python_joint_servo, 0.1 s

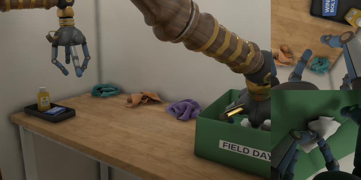R joints 28 1 4 67 32 -35 -49, 620 -468 44, 65 -4 -76, 76 -5 65, 4, tips 0 -10 178, 85 0 180, -1 14 181, -84 0 180. L joints -56 -14 44 107 9 -92 -21, 488 229 185, 8 0 -100, -82 57 -7, 37, tips 0 28 179, 144 0 160, 0 -28 179, -144 0 159. Torso joints 722. Base. Camera -181 -481 339, 83 50 -25, 52 -86 0
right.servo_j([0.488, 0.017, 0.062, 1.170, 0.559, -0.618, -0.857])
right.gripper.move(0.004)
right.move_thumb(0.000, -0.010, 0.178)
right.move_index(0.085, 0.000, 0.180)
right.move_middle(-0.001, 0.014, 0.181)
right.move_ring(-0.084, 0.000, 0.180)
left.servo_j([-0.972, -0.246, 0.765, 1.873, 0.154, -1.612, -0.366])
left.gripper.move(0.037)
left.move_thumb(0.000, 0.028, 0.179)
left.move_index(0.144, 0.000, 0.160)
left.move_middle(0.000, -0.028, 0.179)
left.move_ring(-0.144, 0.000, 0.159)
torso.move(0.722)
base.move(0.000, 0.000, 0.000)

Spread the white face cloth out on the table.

right.servo_j([0.485, 0.014, 0.060, 1.177, 0.538, -0.622, -0.837])
right.gripper.move(0.000)
right.move_thumb(0.000, -0.008, 0.178)
right.move_middle(0.000, 0.010, 0.179)
left.move_thumb(0.000, 0.029, 0.179)
left.move_index(0.146, 0.000, 0.157)
left.move_ring(-0.146, 0.000, 0.157)
